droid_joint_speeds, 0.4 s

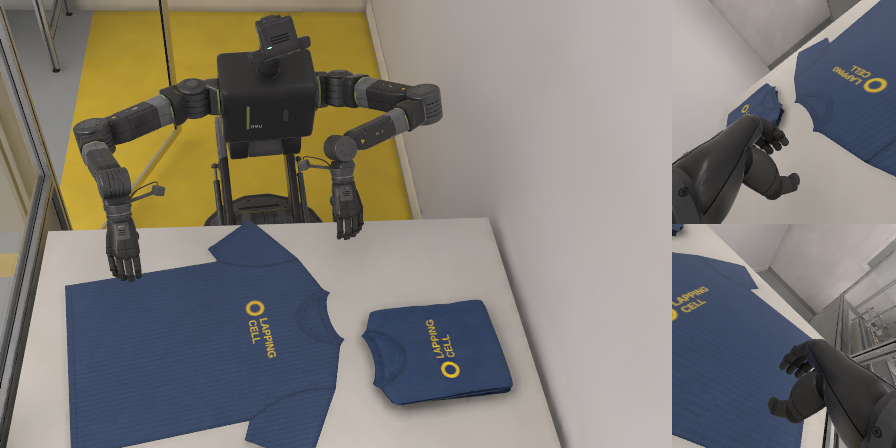R joints 109 61 -77 77 81 -74 14, 621 -414 980, 0 1 -100, 100 5 0, 46, tips 15 17 124, 21 77 125, 4 77 126, -12 78 122, -27 80 109. L joints 129 38 -104 107 76 -75 75, 549 126 959, 0 0 -100, -100 -5 0, 45, tips 15 -17 124, 21 -76 125, 4 -77 125, -12 -77 122, -27 -79 109. Torso joints 170. Base. Camera 1776 -247 2465, -62 19 -76, 20 98 8

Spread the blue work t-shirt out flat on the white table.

[-0.27, 0.09, 0.07, -0.44, 0.15, 0.26, -0.59, 0.53, 0.000, 0.000, 0.000, 0.000, 0.000, 0.000, 0.000, 0.000, 0.000, 0.000, 0.000, 0.000, 0.000, 0.000, 0.000, -0.24, -0.32, -0.05, -0.21, -0.21, 0.09, 0.20, 0.53, 0.000, 0.000, 0.000, 0.000, 0.000, 0.000, 0.000, 0.000, 0.000, 0.000, 0.000, 0.000, 0.000, 0.000, 0.000, -0.002, 0.000, 0.000, 0.000]
